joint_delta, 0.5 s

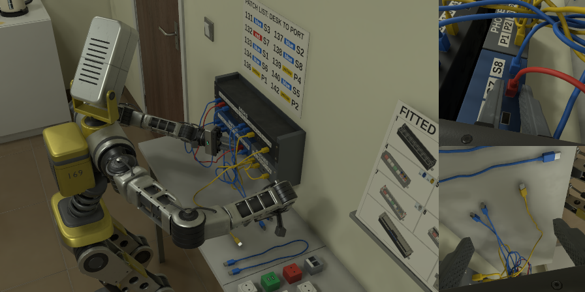R joints 101 80 -104 87 -56 83 95, 413 -389 185, 2 53 -85, -100 3 0, 100. L joints 41 37 -63 98 12 1 131, 534 2 170, 60 -80 0, 0 -1 -100, 21. Torso joints 375. Base. Camera -209 -1341 1245, 37 73 -57, 89 -45 0

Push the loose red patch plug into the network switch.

R500500500500500500499500 L578606441667566357520500 B500500500
